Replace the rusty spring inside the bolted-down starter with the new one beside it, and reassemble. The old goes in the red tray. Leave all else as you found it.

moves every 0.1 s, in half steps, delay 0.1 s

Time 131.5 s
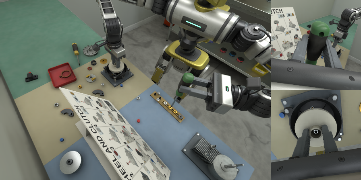C556 R480630379500600500436500577025e465564449 L538578312406506534534500594031e659587309

R500500500
R498504500
R498508500500492500500
R500506500500476500500
R500504500500466500500
R500504500500462500500
R500504500500462500500
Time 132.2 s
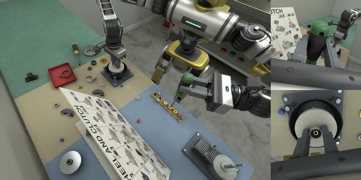C556 R480632379500600500421500561025e465565449 L538578312406506534534500594031e659587309

R500506500500462500500
R500508500500470500500
R500506500
R500504500500506500500e502492498
R500506500500524500500
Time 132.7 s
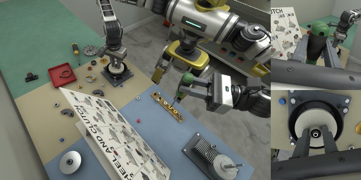C556 R480633379500600500411500545025e464566449 L538578312406506534534500594031e659587309

R500504500500534500500
R500504500500538500500
R500504500500538500500
R500504500500538500500
R500504500500530500500
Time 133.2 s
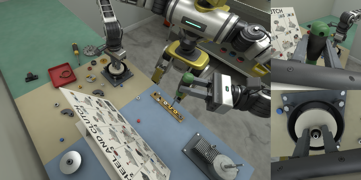C556 R480635379500600500429500570025e464566448 L538578312406506534534500594031e659587309

R500506500
R500508500
R500510500
R500510500
R500510500
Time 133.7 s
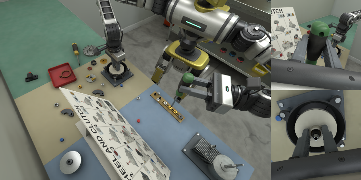C556 R480637379500600500436500577025e464567448 L538578312406506534534500594031e659587309

R500508500
R500508500
R500510500
R500510500
R500506500
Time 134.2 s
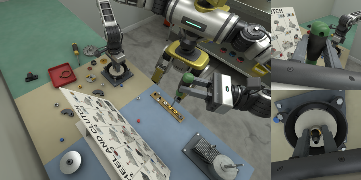C556 R480640379500600500436500577025e464568448 L538578312406506534534500594031e659587309

hold
hold
R500502500500500500515
hold
hold
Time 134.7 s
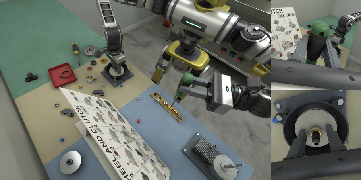C556 R480640379500600500436500577040e464568447 L538578312406506534534500594031e659587309

hold
R500492500
R500480500
R500460500
R500436502
R489432507e506474517
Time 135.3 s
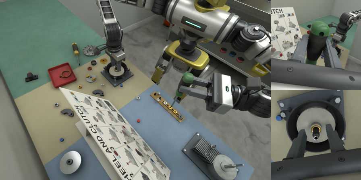C556 R480630379500600499436500577040e465565449 L538578312406506534534500594031e659587309

R471444515e507478525
R447468530
R424494542
R410510547
R407518552
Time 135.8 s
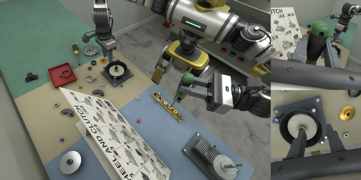C556 R462626389500600499436501577040e466566460 L538578312406506534534500594031e659587309

R407520550
R412522547
R428532540502500500506
R451544527
R475546515
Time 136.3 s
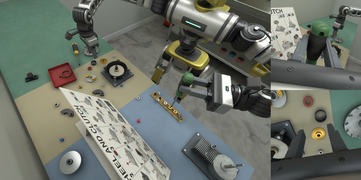C556 R444633399501600500436500577046e467571467 L538578312406506534534500594031e659587309

R490536505
R498522500
hold
hold
hold
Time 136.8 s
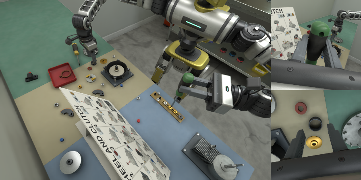C556 R443638399500600500436500577046e467573467 L538578312406506534534500594031e659587309

hold
R500512498e500496498
R500526498e500498498
R500538500498502502500e497506494
R502542502
R500532500500500500500
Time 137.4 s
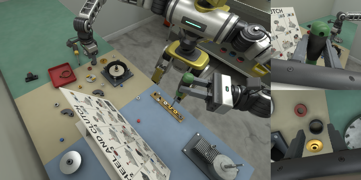C556 R443644399500600500436500577046e466573466 L538578312406506534534500594031e659587309

R500520500
hold
hold
hold
R500500500500500500496
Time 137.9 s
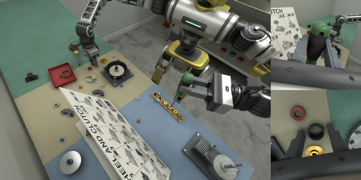C556 R443648399500600500436500577046e466574465 L538578312406506534534500594031e659587309

hold
R500500500500500500496
hold
R500500500500500500496
hold
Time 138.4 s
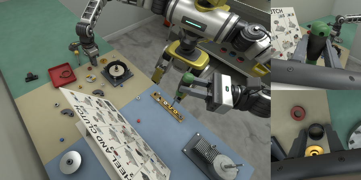C556 R443648399500600500436500577034e466574465 L538578312406506534534500594031e659587309

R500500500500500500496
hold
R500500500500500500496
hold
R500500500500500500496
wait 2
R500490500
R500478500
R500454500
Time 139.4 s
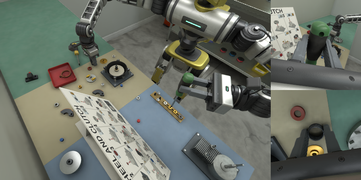C556 R443646399500600500436500577031e466573465 L538578312406506534534500594031e659587309

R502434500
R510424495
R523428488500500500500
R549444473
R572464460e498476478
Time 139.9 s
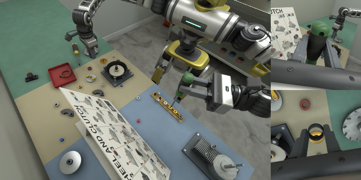C556 R449628396500600499436500577032e467570466 L538578312406506534534500594031e659587309

R588478453
R593482450
R595484448
R591492450
R576508460
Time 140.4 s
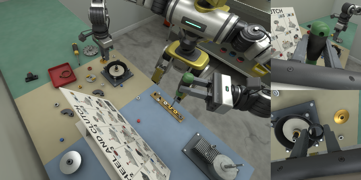C556 R471624384499600500436500577031e465564455 L538578312406506534534500594031e659587309

R555528472e498492460
R529544485
R509552493
R500540498
R498522500
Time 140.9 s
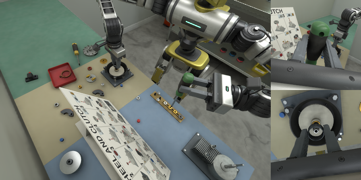C556 R481633379500600500436500577031e465565448 L538578312406506534534500594031e659587309

R498508500
hold
R500500500
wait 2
R500502502
R500506502
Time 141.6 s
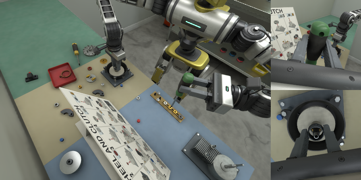C556 R480635379500600500436500577031e464566448 L538578312406506534534500594031e659587309

R500510502
R500510500
R500508500
R500508500
R500510500
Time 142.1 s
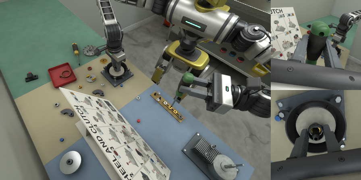C556 R480638379500600500436500577031e464567448 L538578312406506534534500594031e659587309

R500510500
R500510500
R500510500
hold
hold
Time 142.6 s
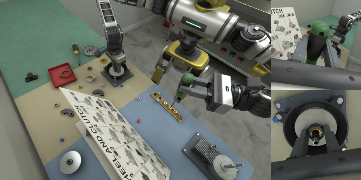C556 R480639379500600500436500577031e464568448 L538578312406506534534500594031e659587309

hold
R500502500500500500515
hold
R500502500
hold
R500494500
R500482500
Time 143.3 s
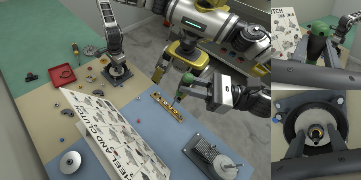C556 R481640379500600500436500577046e464568448 L538578312406506534534500594031e659587309

R500462500
R500442500
R490436497
R475444493
R452464487e504482498
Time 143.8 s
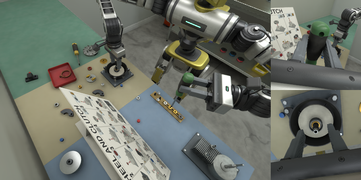C556 R479627379500600499436500577046e465564449 L538578312406506534534500594031e659587309

R428490481
R411508475500500500508
R405518474
R407520473
R413524477
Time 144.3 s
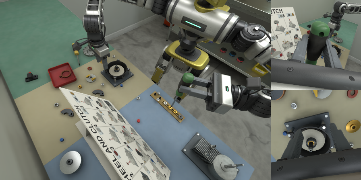C556 R458627373501600500436500577054e465565444 L538578312406506534534500594031e659587309

R430534481500500502513
R454544487
R475544493
R492534497
R498520500
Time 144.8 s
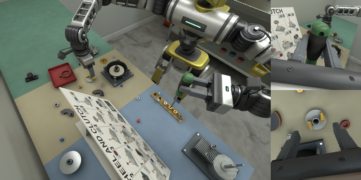C556 R445637369500600500436500577067e464569438 L538578312406506534534500594031e659587309

R500510500
R500502500
hold
hold
hold
R500514500
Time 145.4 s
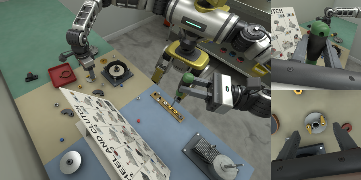C556 R445638369500600500436500577067e464570438 L538578312406506534534500594031e659587309

R500528500500500498500
R500540500
R500544498
R500536500
R500520500
